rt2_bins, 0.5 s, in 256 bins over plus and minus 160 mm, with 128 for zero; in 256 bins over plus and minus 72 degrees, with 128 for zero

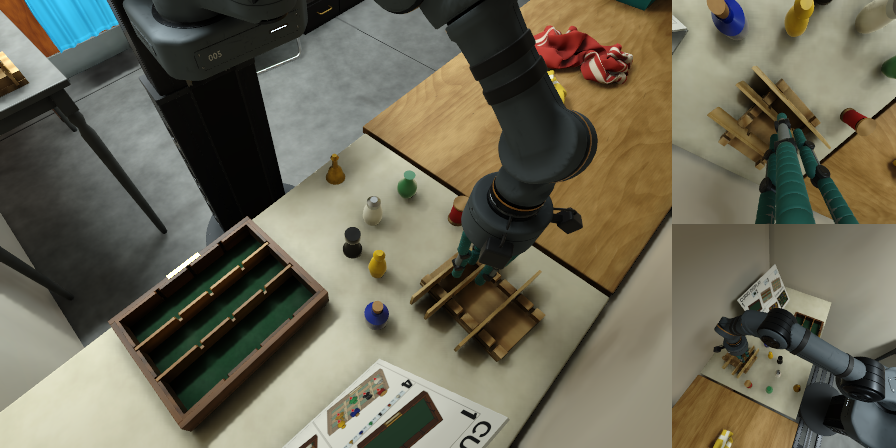R 674 133 71, 0 0 -100, -100 -3 0, 29. Base. Camera 780 -206 672, -45 30 -84, 59 80 -3

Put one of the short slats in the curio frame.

0 129 127 111 128 128 127 197 128 128 128
